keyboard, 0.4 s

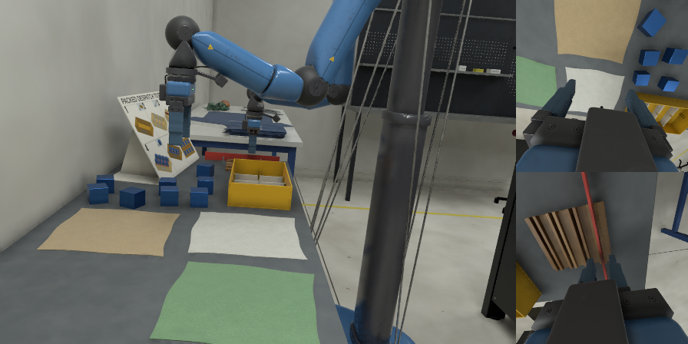R 0 330 1652, -1 100 0, -2 0 100, 26. L -167 172 960, 0 100 0, 0 0 100, 94. Base. Camera 1193, 2 25 97, 100 -7 0

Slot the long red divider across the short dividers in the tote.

R> f25
